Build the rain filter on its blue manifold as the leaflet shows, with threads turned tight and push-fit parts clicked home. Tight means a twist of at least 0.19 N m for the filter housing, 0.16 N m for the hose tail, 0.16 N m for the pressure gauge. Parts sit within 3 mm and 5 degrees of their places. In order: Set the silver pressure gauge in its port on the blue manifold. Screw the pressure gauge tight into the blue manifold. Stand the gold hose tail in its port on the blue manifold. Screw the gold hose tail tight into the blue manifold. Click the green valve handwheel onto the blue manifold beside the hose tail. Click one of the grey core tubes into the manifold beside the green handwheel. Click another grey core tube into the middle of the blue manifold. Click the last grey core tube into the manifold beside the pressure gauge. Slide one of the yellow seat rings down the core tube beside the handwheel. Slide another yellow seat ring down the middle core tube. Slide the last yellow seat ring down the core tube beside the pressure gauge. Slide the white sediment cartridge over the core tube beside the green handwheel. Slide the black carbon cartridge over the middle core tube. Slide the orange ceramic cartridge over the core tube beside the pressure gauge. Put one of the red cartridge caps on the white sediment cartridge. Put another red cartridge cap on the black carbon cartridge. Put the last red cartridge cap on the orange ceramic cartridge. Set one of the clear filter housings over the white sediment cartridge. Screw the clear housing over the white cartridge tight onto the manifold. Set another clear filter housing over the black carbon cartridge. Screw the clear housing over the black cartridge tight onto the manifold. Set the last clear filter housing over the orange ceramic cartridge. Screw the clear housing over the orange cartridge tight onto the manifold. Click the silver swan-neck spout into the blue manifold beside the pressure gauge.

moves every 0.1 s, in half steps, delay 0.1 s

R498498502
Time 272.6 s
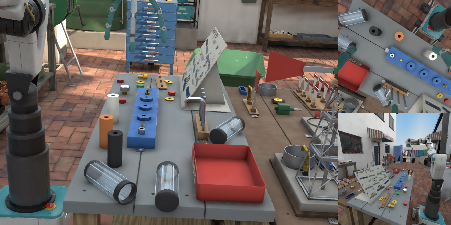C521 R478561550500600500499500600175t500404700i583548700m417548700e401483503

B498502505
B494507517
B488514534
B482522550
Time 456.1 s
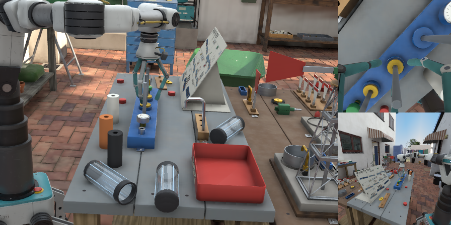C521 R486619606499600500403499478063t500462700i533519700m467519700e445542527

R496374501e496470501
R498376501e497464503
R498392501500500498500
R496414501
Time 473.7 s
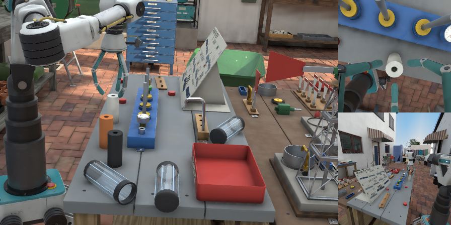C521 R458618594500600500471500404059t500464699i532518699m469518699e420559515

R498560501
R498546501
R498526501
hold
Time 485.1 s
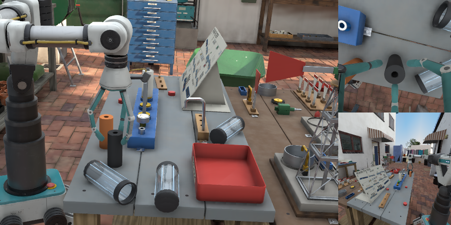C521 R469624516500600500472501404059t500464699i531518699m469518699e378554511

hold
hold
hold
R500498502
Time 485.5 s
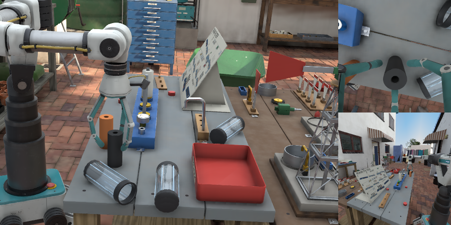C521 R469627516501600501472501404059t500464699i531518699m469518699e378554511

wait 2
Rt500503500i498498500m501498500
Rt500508500i494496500m506496500
Rt500512500i490494500m510494500
Rt500512500i490494500m510495500
Rt500505500i491495500m509495500
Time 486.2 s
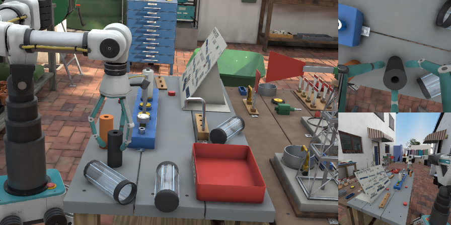C521 R469627516501600501472501404041t500474699i524514699m476514699e378554511

Rt500501500i500500501m500500501
Rt500505498i494496498m506496498
Rt500511496i487493495m513493495
Rt500515495i482490493m518490493
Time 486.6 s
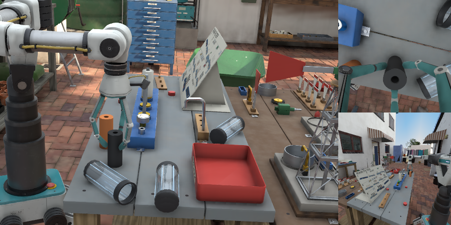C521 R469627516501600500472501404036t500476699i522512699m478513699e378554511

Rt500513496m517490494e504482499
Re506460500
Rt500512497e508442500
Re508432502
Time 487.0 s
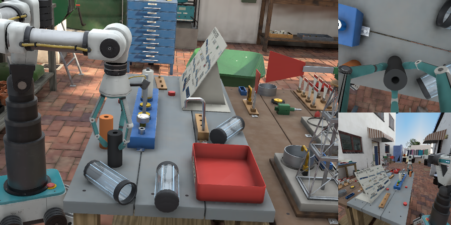C521 R469627516500600500472501404035t500477698i521512699m479513699e379549511

Re514434503
Re515432506
Re515430508
Re518432509
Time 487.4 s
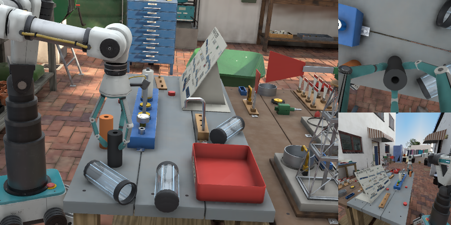C521 R469627516500600500472501404035t500477698i521512699m478512699e380538512

Re520434511
Re524436512
Re525436515
Re527438515
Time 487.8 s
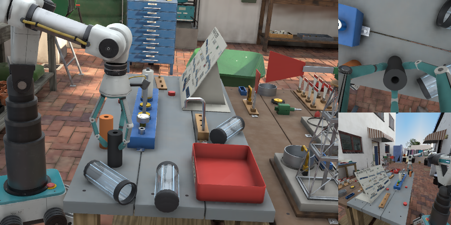C521 R469627516500600500472501404035t500477698i521512699m478512699e382527514

R498486501e521446516
R498468501
R499438504
R499408506
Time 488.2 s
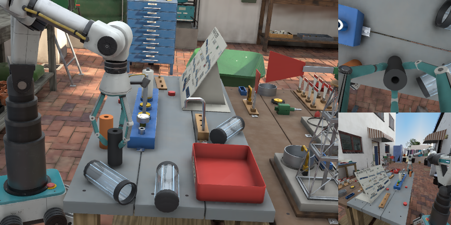C521 R469624516501600500472501404035t500477698i521512699m478512699e384518517

R502390525
R508388558
R516402591
R522418617
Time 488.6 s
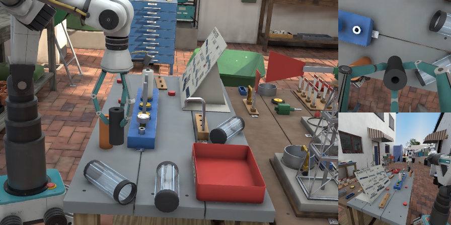C521 R470607523501600500472501404035t500477698i521512699m478512699e382513519

R523430630
R523436636e549488502
R523440638e557492502
R525440638
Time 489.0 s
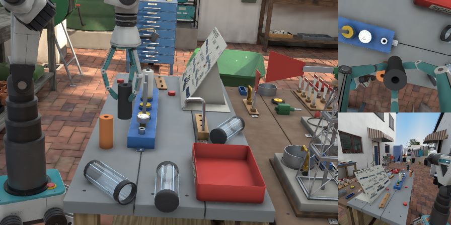C521 R474597543501600500472500404035t500477698i521512699m478512699e388509520

R525440638
R525440638
R522440640
R523440638
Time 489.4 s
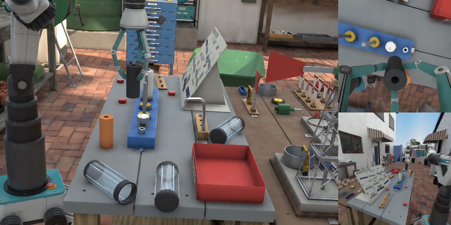C521 R478588565501600500472500404035t500477698i521512699m478512699e400507522

R523440638
R523440638502500500500e595468541
R523442638e589450556
R523444638
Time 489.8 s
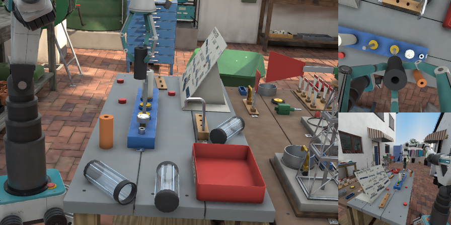C521 R482579586500600500472500404035t500477698i521512699m478512699e415502528

R519466627
R516498601
R511530569m518491494
R505546538
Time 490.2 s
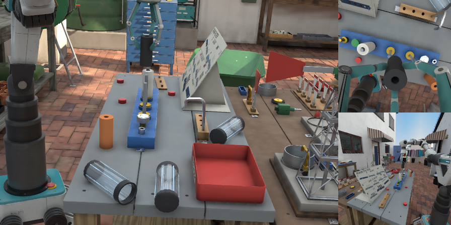C521 R486577604500600500472500404035t500477698i521512699m479513699e425493539

R500542516
R499526506
hold
hold
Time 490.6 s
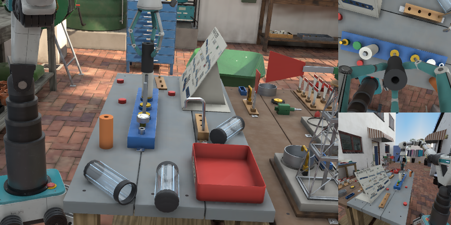C521 R486582606500600500472500404035t500477698i521512699m479513699e428494539

hold
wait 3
R494496500
Rt500511498i482491494m517489494
hold
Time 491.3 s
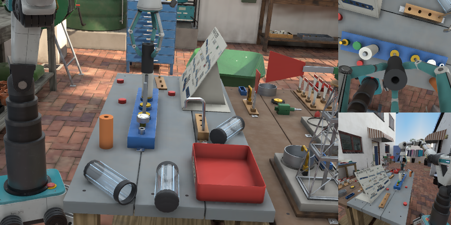C521 R486583605500600501472501404035t500477699i521512699m479513699e428494539

hold
hold
R498504501
R500508502
R500514502502500500500
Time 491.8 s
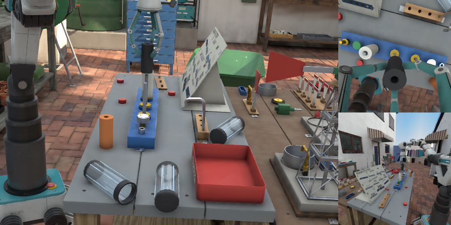C521 R486583605500600501472501404035t500477699i521512699m478512699e428495539

R500514502
R498518501
R498524501
R497542503t500512497i483491494m518491494
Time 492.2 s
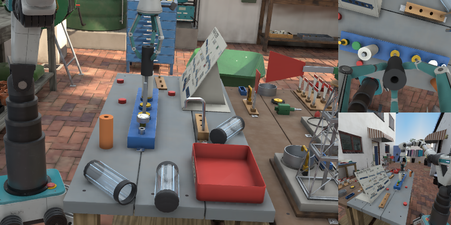C521 R486586605500600502472501404035t500477699i521512699m478512699e429496538

R498564501
R496586501
R496596501
R496596501
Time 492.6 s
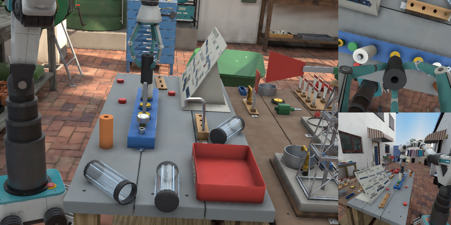C521 R486596606500600501472501404035t500477699i521512699m479512699e433499538

R496588501
R498568501
R498548501
R497526503
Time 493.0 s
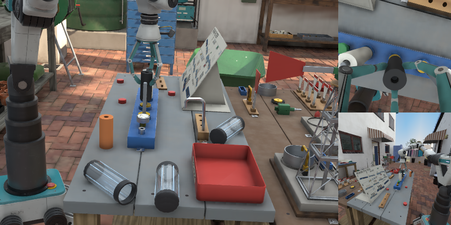C521 R486610605500600501472501404035t500477699i521512699m479512699e438503538

hold
hold
R498498501
hold
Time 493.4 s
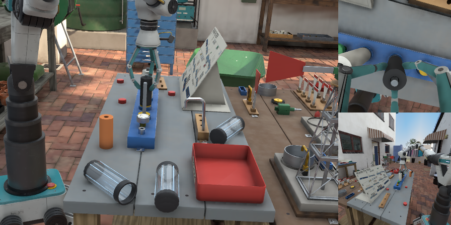C521 R486613606500600502472501404037t500476699i522513699m477513700e439504538

hold
Rt500506499i492495498m509495498
Rt500501500i500500501m500500501
Rt500499500i501501500m499501500
Rt500498500i501501500m499501500
Ri501501499m499501499
Rt500497500i502501500m498501500
Rt500491500i507504500m493504500
Rt500490500i508504500m493504500
Ri506503500
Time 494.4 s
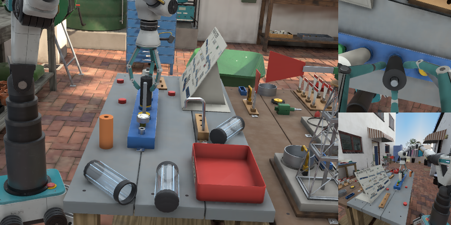C521 R486613606500600501472501404050t500468700i527516699m473516699e439504538

hold
hold
hold
R498484501
R498462501e484490498
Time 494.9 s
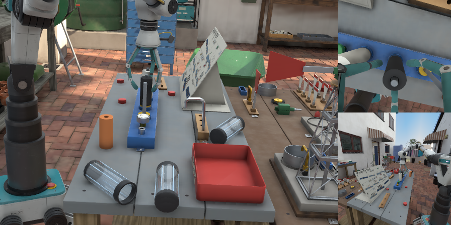C521 R486613606500600501472501404058t500464699i531518699m469518699e439504538

R496430499i501501500
R495398497
R489384485
R481392462
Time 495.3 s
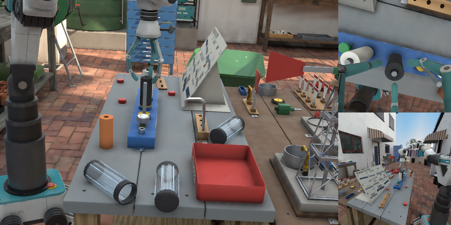C521 R486600605500600502472502404059t500464699i531518699m469518699e432500537

R468424432
R454470404e406540433
R445510385498500500500e395546432
R440538378e386536444
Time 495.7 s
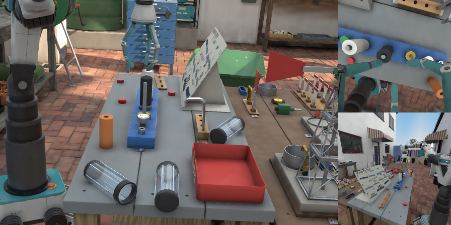C521 R480592592500600502472502404059t500464699i531518699m469518699e418504528

R439550375
R439554375
R439556373
R437556373
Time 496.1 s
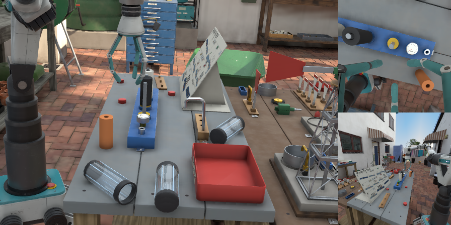C521 R471600572501600502472502404059t500464699i531518699m469518699e399507522

R439556375
R440554378
R447548392498500501500
R456538413
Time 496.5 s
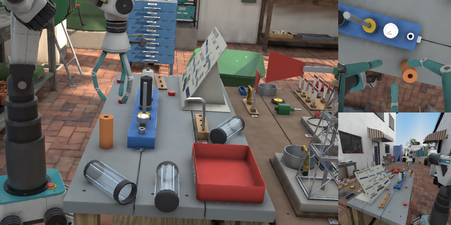C521 R462609552501600501472502404059t500464699i531518699m469518699e382507522

R470526441
hold
hold
hold
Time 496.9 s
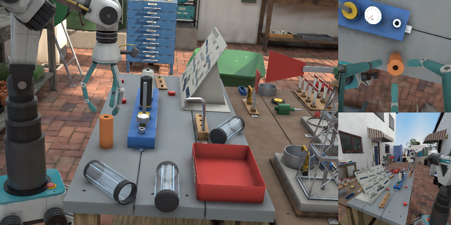C521 R459613545500600501472501404059t500464699i531518699m469518699e378508522

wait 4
R500498502
R501498502
hold
hold
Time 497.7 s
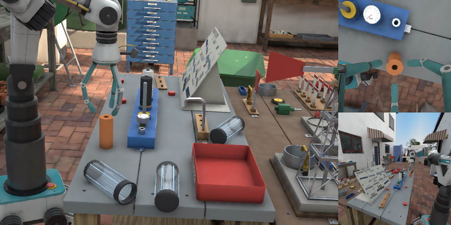C521 R459613544500600501472501404059t500464699i531518699m469518699e378508522

hold
hold
R498518501
R496540501
R495560503
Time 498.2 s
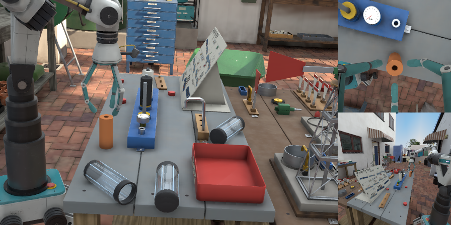C521 R459614544500600500472500404059t500464699i531518699m469518699e379508522

R497568503
R498560501
R498548501
R498528501
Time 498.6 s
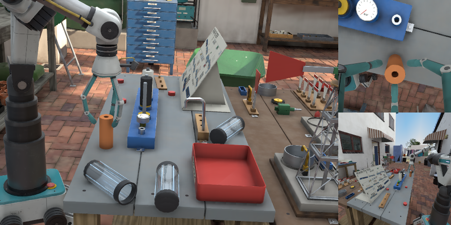C521 R459624545500600501472501404059t500464699i531518699m469518699e383511520

hold
hold
hold
hold
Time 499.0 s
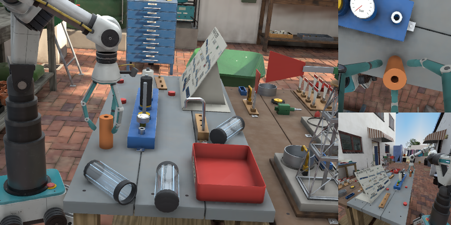C521 R459627545500600501472501404059t500464699i531518699m469518699e384511520

Rt500506500i496497500m504497500
Rt500511500i491495500m509495500
Rt500512500i490494500m510494500
Rt500512500i490494500m510494500
Rt500505500i497498500m504498500
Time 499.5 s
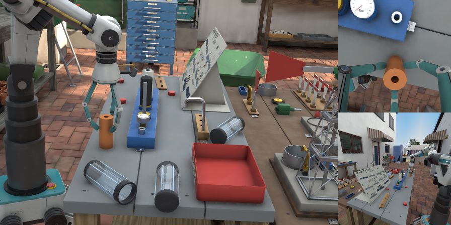C521 R459627545500600501472501404038t500475700i523513699m477513700e384511520

Rt500503499i497498499m504498499
Rt500508497i490494497m511494496
Rt500513495i483490494m517490494
R500488502t500514496i482490494m517489494
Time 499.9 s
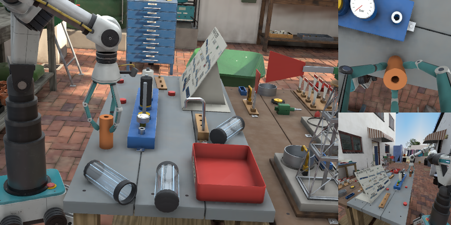C521 R459627545500600501472501404036t500477699i522513699m479513699e384511520

R500468502t500513496
R501440504
R505408512m517490494
R517392531
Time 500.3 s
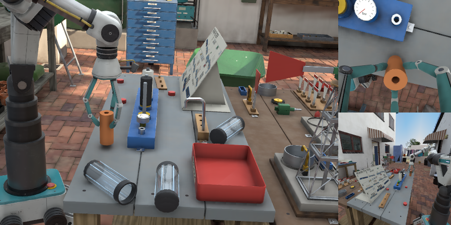C521 R459620545500600500472500404036t500477699i521513699m478513699e381509521

R537388557
R553392577
R564398590
R567400595
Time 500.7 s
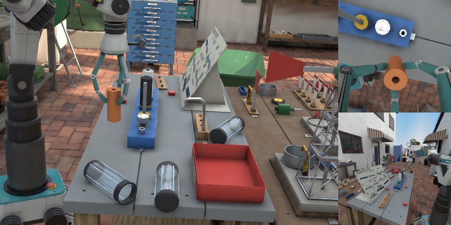C521 R466603555500600500472500404036t500477699i521513699m479513699e386505523

R566400597
R568400598
R566400597
R563412594
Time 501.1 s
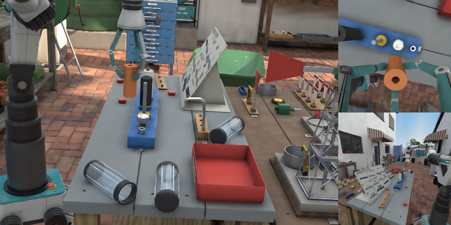C521 R477588569500600500472500404035t500477699i521513699m479513699e401503524

R557430585
R543462567
R527496542
R511516521
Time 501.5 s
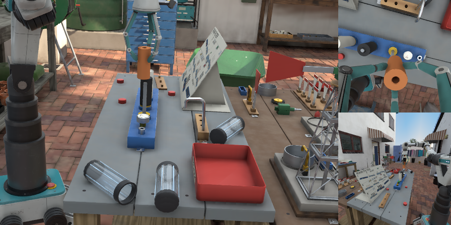C521 R485580581499600500472500404035t500477699i521513699m479513699e413500528

hold
hold
hold
Rt500511497i483489494m518490494
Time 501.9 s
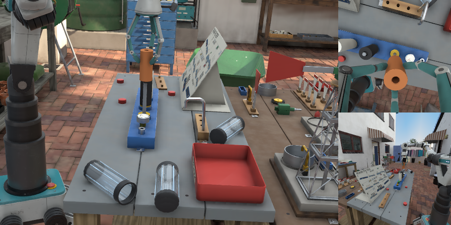C521 R486583582500600500472500404035t500477699i521513699m479513699e415501528

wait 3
R496498501
hold
hold
R496496501
hold
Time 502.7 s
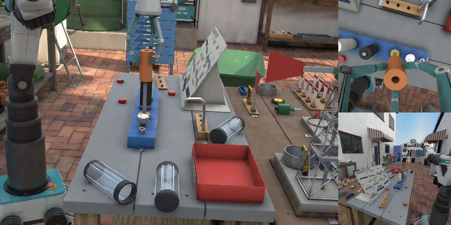C521 R486583582500600501472501404036t500477699i522513699m479513699e414501528

hold
R497502503498500501500
R499506506
R499512506
R499514504498500501500
R496516501
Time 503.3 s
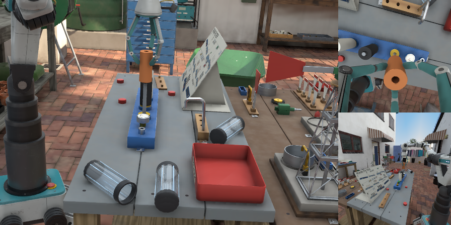C521 R486584582499600500472499404036t500477699i522513699m479513699e416501529

R496522501
R498542501
R498564501
R498586501
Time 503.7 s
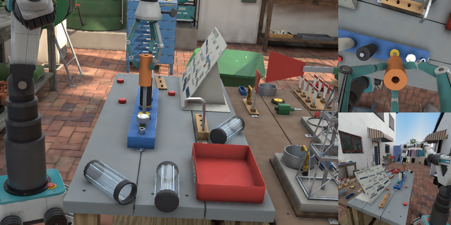C521 R486589582499600499472498404036t500477699i522513699m479513699e418503528

R498596501
R495596503
R497588503e527532492
R497568503
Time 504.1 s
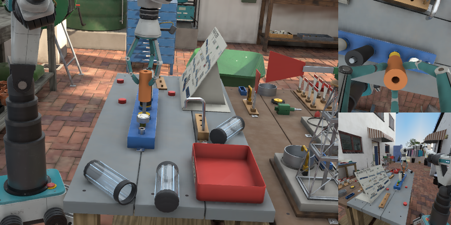C521 R486604582498600499472498404036t500477699i522513699m479513699e422509526

R498548501i482491494
R498526501
hold
hold
